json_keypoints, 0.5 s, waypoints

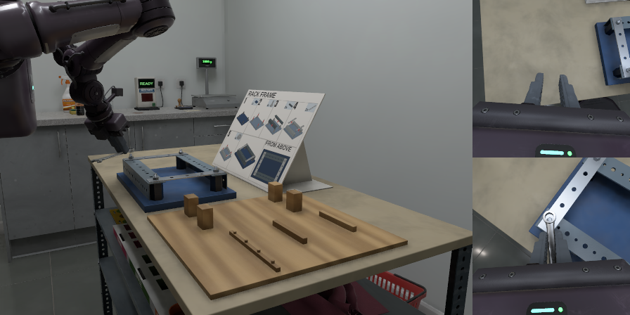R 353 154 104, 44 36 -82, 64 -77 0, 12. L 361 430 215, 56 -11 -82, -20 -98 0, 24. Base. Camera 148 -998 309, 44 87 -20, 89 -45 -1
{"right": {"points": [299.6, 110.3, 202.7, 342.4, 166.0, 104.2, 362.6, 141.7, 104.3]}, "left": {"points": [294.3, 443.5, 313.4, 357.1, 408.1, 214.9, 365.8, 451.5, 214.8]}, "base": [0.0, 0.0, 0.000]}

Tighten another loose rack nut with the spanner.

{"right": {"points": [432.9, 84.3, 212.6, 452.0, 151.0, 114.2, 470.3, 142.8, 114.3]}, "left": {"points": [294.4, 442.9, 313.5, 357.2, 407.6, 215.0, 366.0, 451.0, 215.0]}, "base": [0.1, 0.0, 0.000]}
